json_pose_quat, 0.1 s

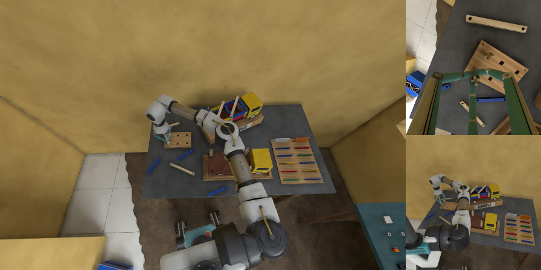R 650 68 859, 0 0 -100, -23 -97 0, 8, tips 0 -7 197, 11 5 199, -12 4 199. Base. Camera 108 -21 1811, 48 -13 -87, -26 -97 0
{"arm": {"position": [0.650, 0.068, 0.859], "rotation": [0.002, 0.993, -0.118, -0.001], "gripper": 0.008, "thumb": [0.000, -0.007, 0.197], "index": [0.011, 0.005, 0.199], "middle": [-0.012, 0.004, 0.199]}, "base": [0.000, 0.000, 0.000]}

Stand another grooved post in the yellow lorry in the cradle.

{"arm": {"position": [0.645, 0.065, 0.877], "gripper": 0.000, "thumb": [0.000, -0.003, 0.196], "index": [-0.003, -0.001, 0.193], "middle": [0.003, 0.000, 0.194]}}
